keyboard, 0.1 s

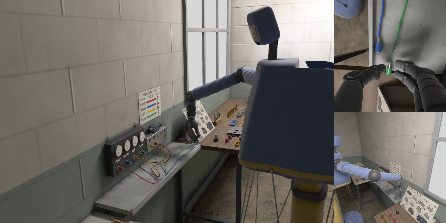R 165 798 2260, 0 100 0, -91 0 42, 21, tips 0 -23 176, 15 20 178, -15 21 178. Base. Camera 841, -1 24 97, 100 4 0

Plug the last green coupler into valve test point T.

> d1 f5 w2 x1
